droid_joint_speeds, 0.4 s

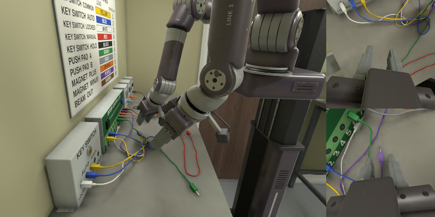R joints -46 62 17 85 116 -40 -25, 427 3 82, 36 -45 -81, -77 -64 1, 31. L joints 46 32 30 118 -82 -35 0, 355 313 171, 47 -34 -82, -57 -82 1, 31. Torso joints 883. Base. Camera 364 727 419, -2 -93 -36, -100 1 4

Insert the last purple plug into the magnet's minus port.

[0.09, 0.36, -0.04, -0.32, 0.00, 0.00, 0.04, 0.67, 0.00, 0.00, 0.00, 0.00, 0.00, 0.00, -0.01, 0.67, 0.001, 0.000, 0.000, 0.000]
